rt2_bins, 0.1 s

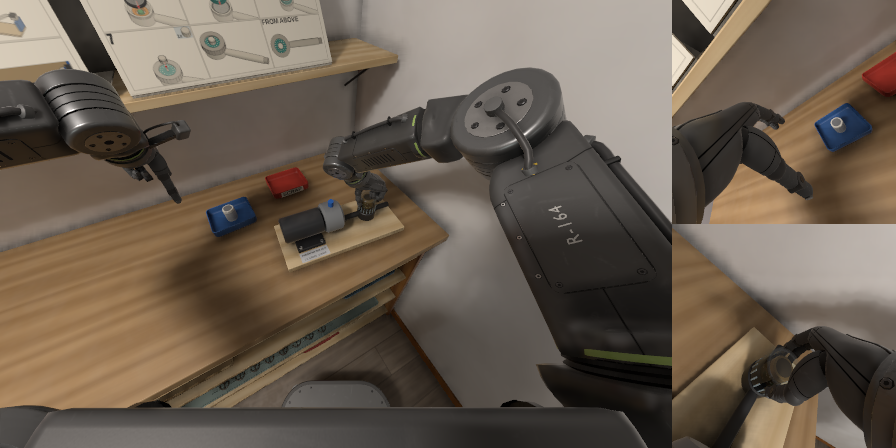R 597 -91 88, 0 0 -100, 44 -90 0, 43, tips 13 13 105, 19 70 106, 4 68 105, -8 33 51, -18 33 46. L 477 335 246, 0 -1 -100, -78 -63 0, 81, tips 13 11 103, 20 -89 104, 5 -90 105, -8 -34 56, -18 -33 50. Base. Head 0 50. Camera 130 2 544, 64 0 -77, 0 -100 0

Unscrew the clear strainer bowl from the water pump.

0 128 128 128 128 128 142 167 128 128 128 128 128 128 128 128 128 128 128 127 128 128 127 128 128 128 128 128 128 0 128 128 128 128 128 128 128 128 128 128 128 128 128 128 128 128 128 128 128 128
